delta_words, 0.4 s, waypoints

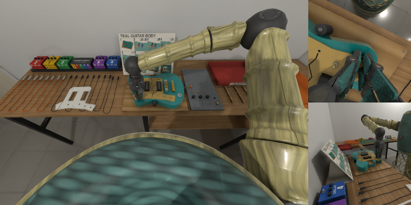R -96 553 437, 0 100 0, -99 0 -14, 7. Base. Head 7 55. Camera 635, 0 82 57, 100 0 0

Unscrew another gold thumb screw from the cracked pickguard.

R right 0 ccw 47 close 7 B500500500 E500500
